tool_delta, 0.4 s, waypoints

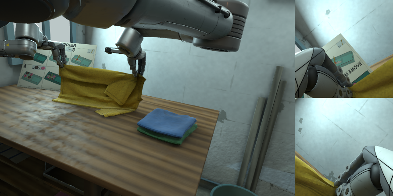R -38 166 892, 9 91 41, 19 -42 89, 0, tips 17 41 134, 27 53 135, 5 53 136, -11 51 131. L -404 167 973, 9 91 41, -19 42 -89, 0, tips 17 -40 135, 25 -53 135, 7 -54 135, -11 -51 132. Camera 344, 2 30 95, 100 -8 0

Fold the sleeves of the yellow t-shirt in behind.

R500489512t505537481i492478489m500488494r500500500 L500511511500500500500t505461481i494521489m499509494r500500500
